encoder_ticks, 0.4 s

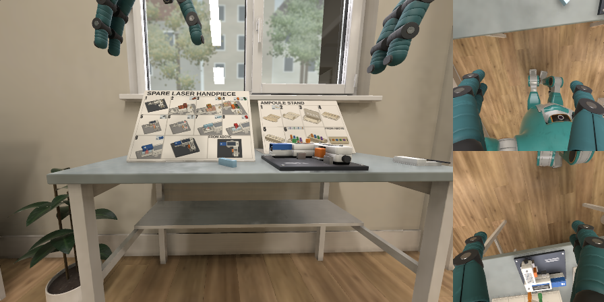R joints 119 81 -37 126 122 -115 -7, 383 -215 184, 0 0 -100, 0 100 0, 126, tips 0 -75 146, 12 74 147, -12 74 147. L joints 139 72 -53 113 -56 115 -7, 407 165 241, 0 0 -100, 0 -100 0, 126, tips 0 75 145, 12 -74 147, -12 -74 147. Torso joints 230. Base. Camera 175 13 97, 98 14 -12, 14 -99 0
3403,2966,1631,3477,3437,737,1966,126,0,-75,146,12,74,147,-12,74,147,3631,2870,1444,3330,1410,3358,1971,126,0,75,145,12,-74,147,-12,-74,147,230,0,0,2048

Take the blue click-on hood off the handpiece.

3402,2967,1631,3477,3436,738,1965,126,0,-75,146,12,74,147,-12,74,147,3631,2869,1444,3329,1410,3358,1971,126,0,75,145,12,-74,147,-12,-74,147,230,24,-59,2118
